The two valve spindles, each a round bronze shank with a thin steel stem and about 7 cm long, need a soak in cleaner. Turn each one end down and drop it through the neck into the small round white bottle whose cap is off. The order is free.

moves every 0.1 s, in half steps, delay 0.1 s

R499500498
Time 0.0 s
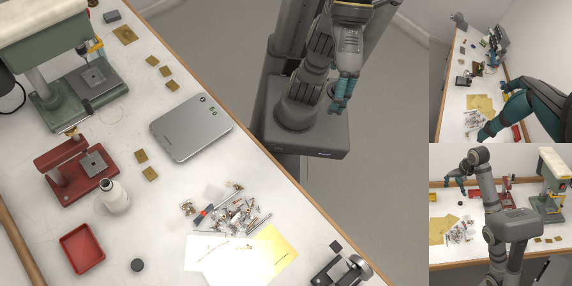C562 R554630342500600500488500401081t513490603i518589604m503590605e567654397

Rm500499500
Ri498500500m500484499
Ri496500500m500463488
Ri496500500m501453468
R498500499i497500500m502464463
Rm501484473
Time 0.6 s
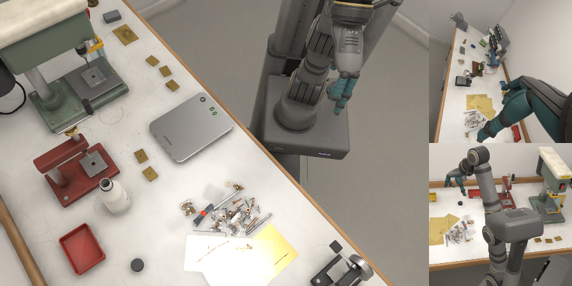C562 R554630342500600500488500401065t513490603i514589604m504545585e567654397

Rm501496488
Rm500499494
Rm500500496
R489504493500506500500t500506501i500495501m500500497
R478512484500516500500t500509500i500490498
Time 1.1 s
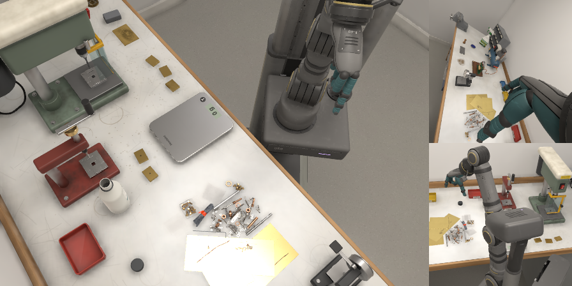C562 R554630342500600500488500401060t513490603i513589604m505537563e567654397

R464530473498528499500t500512495i500487493
R457552468498538499500t500513488i500487486
R457572469498544501500t500511487i500489489
R460584472498546501500t500511491i500490494
R465590476497546503500t501511496i501490499
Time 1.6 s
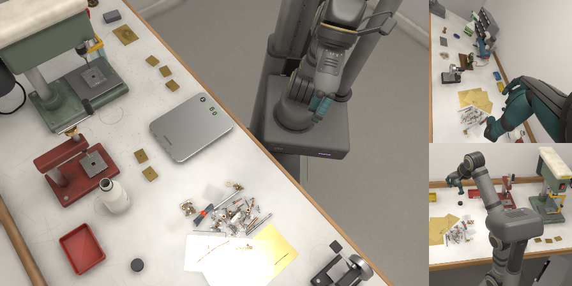C562 R547639336500600499465499406031t513508593i513568592m505537562e571653406

R467592478498548501500t501510499i501488500
R470592479498548501500t501511500i501488500
R472592480498548501500t501508500i501495500
R476592481497548503500i501495500
R479594484499546504500t500505499
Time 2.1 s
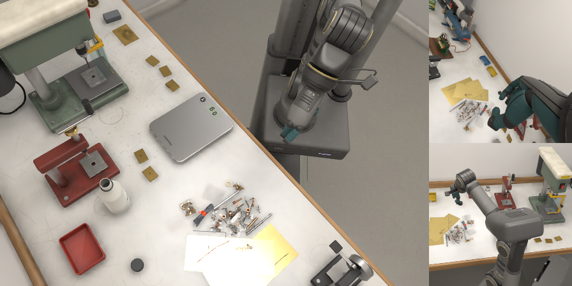C562 R540661332498600498432497427009t515524591i515554592m505537562e577653419

R479594484499546502500t499498499i500496499
R481594486499546502500t500503497i501490495m500500498
R481594486498548501500t500501500i500499500m501500500
R483596487498548501500t501503501m500500501
R485596488498548501500t501501500i500501501m500500501
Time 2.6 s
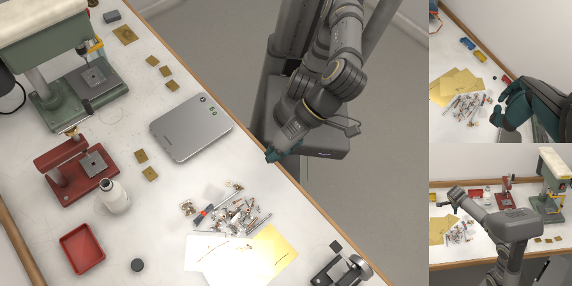C562 R536679329496600498413495452003t514527590i516548590m506536562e579654419

R485596488499548502500t501506497i501494497m500500498
R486596490499548502500t500501500i500501500m499500500
R488596491499548502500m500500501
R488596492499548502500i499505502
R489596493499546504500
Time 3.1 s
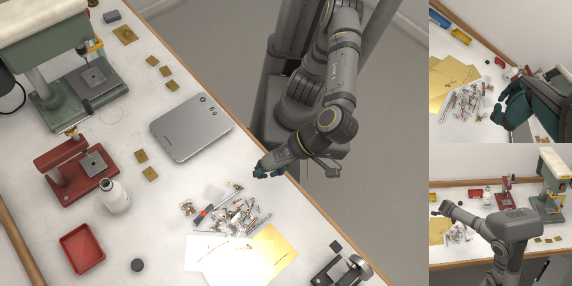C562 R533700327494600499401494485001t515529590i516549591m505536562e577653412

R491598494499546502500
R493598494499548502500
R495592495499546502500
R495586495501540502500
R497574497501528502500
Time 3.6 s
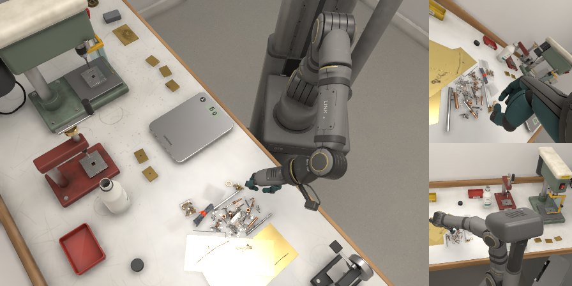C562 R532722326492600502403492522003t515528590i515551592m505536563e569654397

R498562499500518500500
R498542499
hold
hold
hold
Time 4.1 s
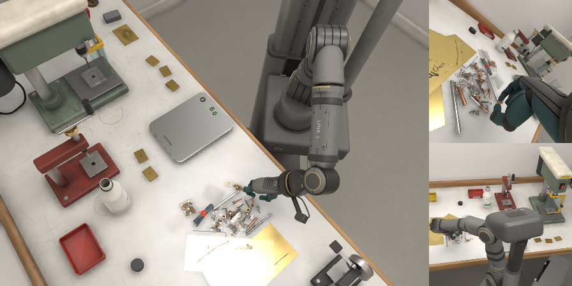C562 R531731326492600502405492530003t515528590i515551592m505536563e566655392

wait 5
R496516499
R494532498
R494548500502498501500
R494548500
R496546501
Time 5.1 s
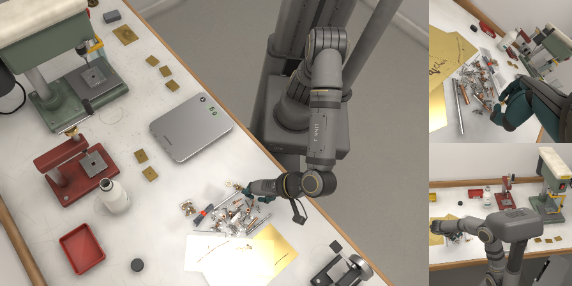C562 R531735326492600502405492530003t515528590i515551592m505536563e565656390

R498538499
R500528500
R500518500
R498510499
hold
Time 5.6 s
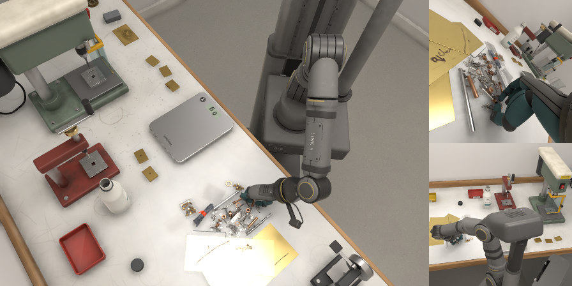C562 R530743326492600503405491529003t515528590i515551592m505536563e564658386

hold
hold
hold
hold
hold
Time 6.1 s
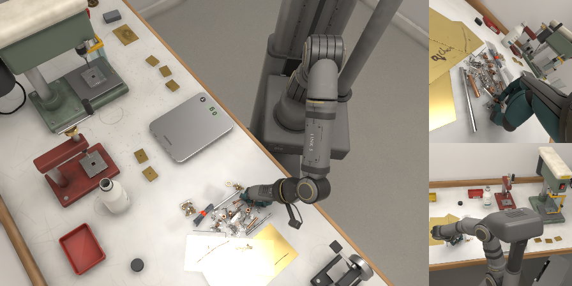C562 R530744326492600503405491529003t515528590i515551592m505536563e564658386

Rt500501500i500499500
Rt500506500i501495500
hold
Ri501495500
Rt500503500i501495500
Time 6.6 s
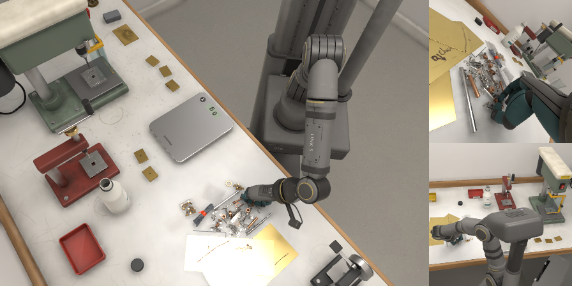C562 R530744326492600503405491529000t515532590i516547592m505536563e564658386

Rt500500499i500498499m500500499
Rt500502497i500497497m500500498
Rm500500497
Rt501505497i501495497m500500497
R500494500t501506498m500500497
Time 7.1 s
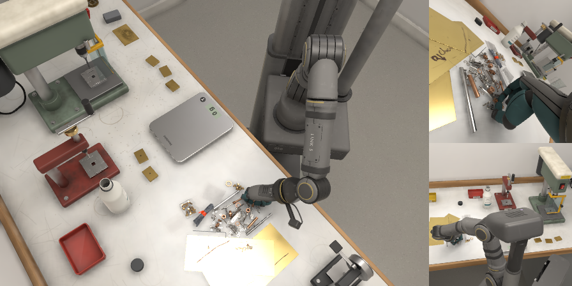C562 R530744326492600503405491529000t515532590i516545591m506537561e564658386

R500486500i501494498m500500497
R500478500t501506498i501494497
R500470500t501506497m500500497
R498464499
R498460499
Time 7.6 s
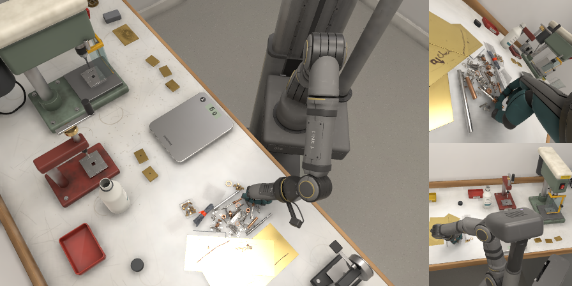C562 R531741326492600503405491529000t515533590i516545592m506537557e564657388

R498468499m500500498
R500480500
hold
Rm500501499
hold
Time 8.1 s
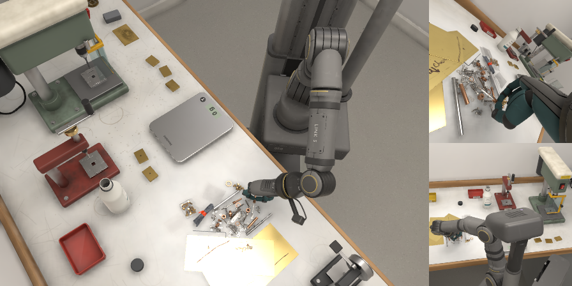C562 R531735326492600503405491529000t515533590i516545592m506537554e566656390

hold
R494486498504498499500
R488466497511492497500
R476442496522484496500
R464424494531478494500
R452416495535474493500
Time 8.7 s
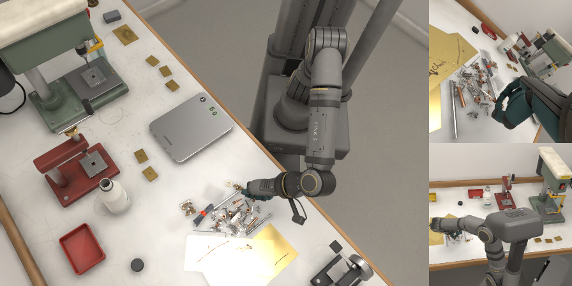C562 R529730326493599508403491525000t515533590i516545592m506538553e566656390

R441416494537472494500
R431424496539472494500
R425430494540472497500
R419436494539472500500
R417440494539472502500e466518472
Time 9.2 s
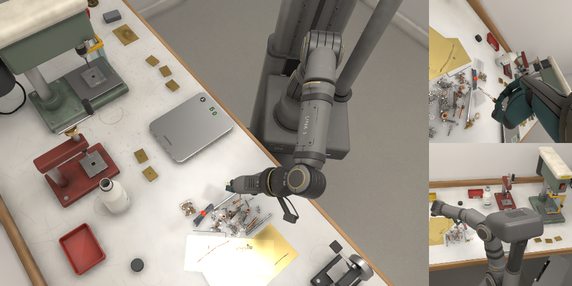C562 R515711326493593536400492500000t515533590i516545592m506538553e561658386

R414444495538470504500
R412448495540470505500
R410454496540470507500
R408458496539472509500
R407462498539472511500
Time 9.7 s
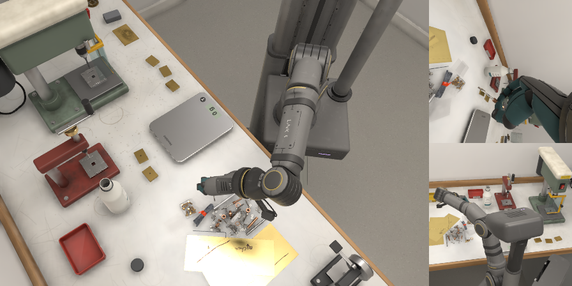C562 R498700325482580556402493479000t515533590i516545592m506538553e555662381

R405464497538472512500
R405468497536470514500
R404470496535470516500
R403474498535470518500
R401478498535472518500
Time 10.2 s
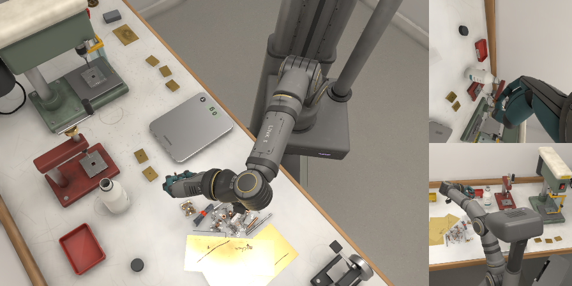C562 R477692325462560570410493457000t515533590i516545592m506538553e550666376

R401482498534472520500
R401484500533472522500
R401488500533470524500
R401492500531470525500e469514506
R407498499527472524500
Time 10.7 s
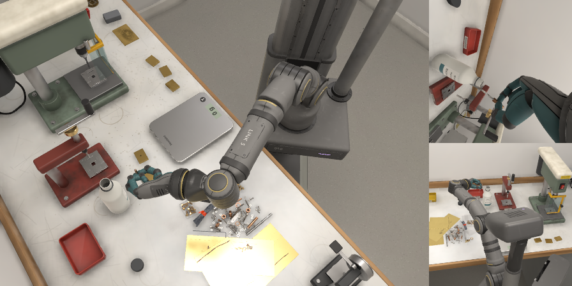C562 R455687325440535572422495438000t515533590i516545592m506538553e545670375

R417502500521476520500
R434504500514484516500
R448502500508490510500
R465502499
R480502499
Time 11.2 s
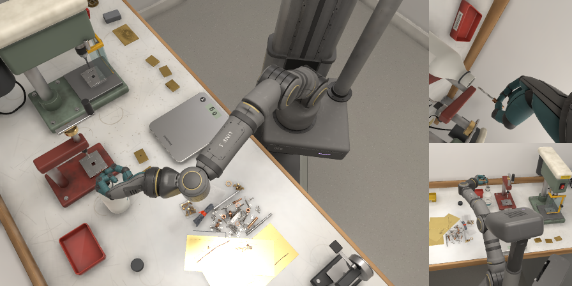C562 R438687325426515566433495426000t515533590i516545592m506538553e539674375

hold
hold
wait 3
R502498501
hold
hold
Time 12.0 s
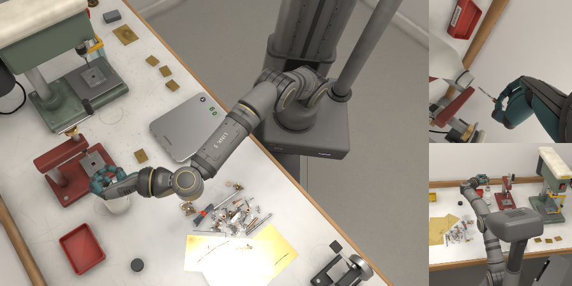C562 R435687325426514565433494426000t515533590i516545592m506538553e537676374

hold
R500502500502500501500
R500512500504500501500
R500526500505502504500
R500544500505502504500
R500556500
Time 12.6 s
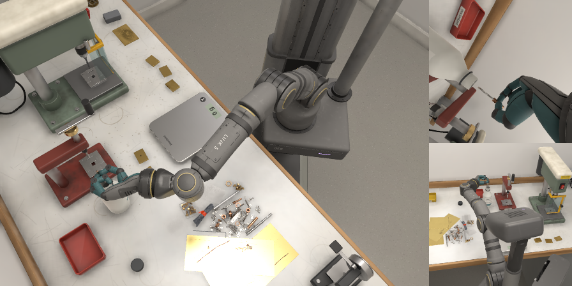C562 R435691325426512566433495426000t515533590i516545592m506538553e537676374

R500556500
R500546500
R500528500
hold
Rt502506498i501493496
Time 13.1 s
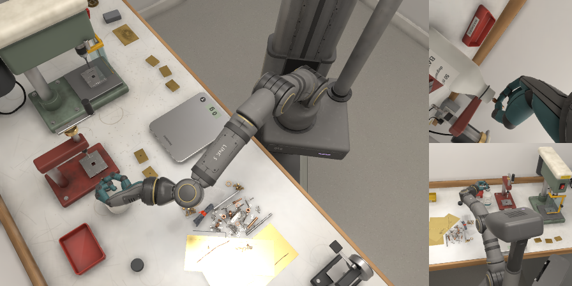C562 R435699325426511566433495426000t515533590i516545592m506538553e537677372

hold
hold
Rt500503499i500497498
Rt499500499i500501500
Rt499499499
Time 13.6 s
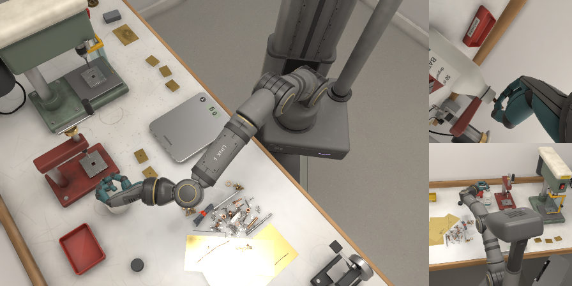C562 R435699325426511566433496426000t515533591i516545592m506538553e537677372

Rt500498499i500502500
Rt500497500i500503500
Rt500494500i499507500m500499503
Rm500500505
Rm500500505
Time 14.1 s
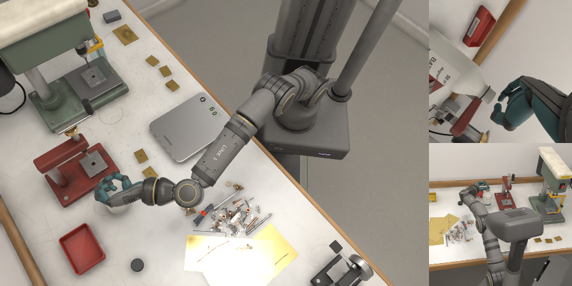C562 R435699325426511566433496426004t515528590i515552592m506537556e537677372

Rm500500505
Rm500499504
R509488498m500499503
R524470496498498499500
R543452493495492495500m500500501
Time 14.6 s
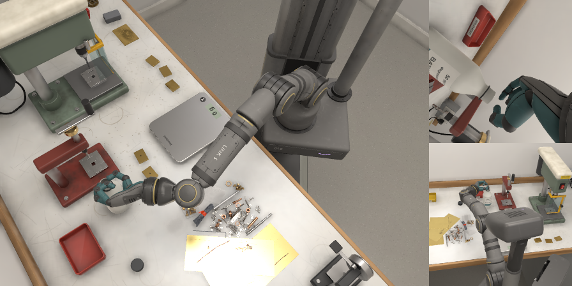C562 R436699325426511566433496426006t515526590i515553592m506536561e537677372

R555444494489482487500
R565448497483474479500
R568458500480468476500
R572468503480466474500
R576476504481466472500
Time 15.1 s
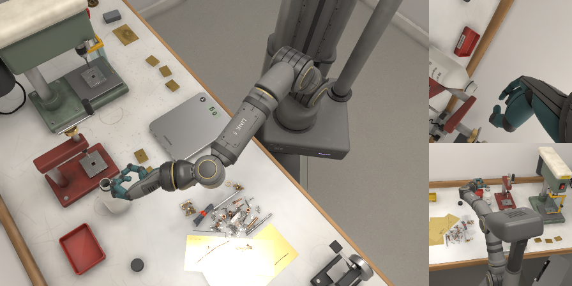C562 R448689324419526552445495417006t515526590i515553592m506536562e546665382

R575484508483468471500
R576492508484468469500
R574500510486466467500
R573504512488466468500
R572510511488466468500
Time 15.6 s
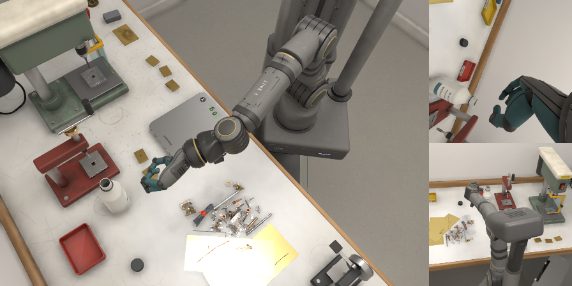C562 R464687325417549527466494406006t515526590i515553592m506536562e559655396

R570514511491468466500
R568520510491468466500
R566524510492468467500
R566528510495466465500
R564530509497466466500
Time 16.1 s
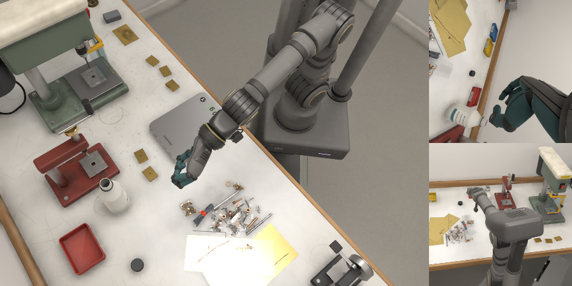C562 R479692327427568504488493401006t515526590i515553592m506536562e569653405

R562532507497464464500
R561534506497466464500
R559538506499466465500
R558540508501466465500
R556544507503466466500
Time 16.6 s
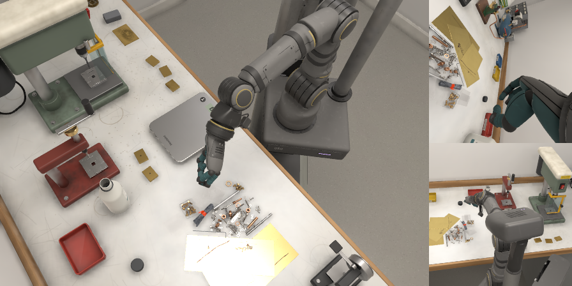C562 R495701328450586486513492401006t515526590i515553592m506536562e572652410

R552546506505466466500
R548550505507466467500
R546554504509466467500
R544556506511466468500
R542558505513466468500
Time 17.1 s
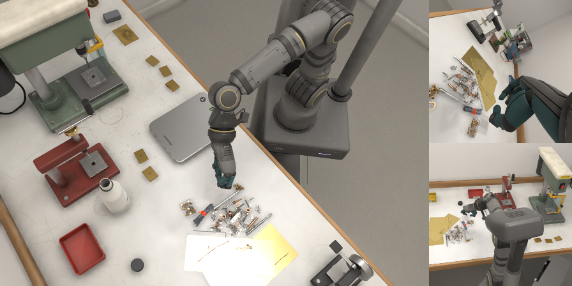C562 R505710330474595481533490406006t515526590i515553592m506536562e569653407

R538560504513466468500
R534564503515466469500
R529564500514470473500
R523562500515474477500
R517558498511480482500
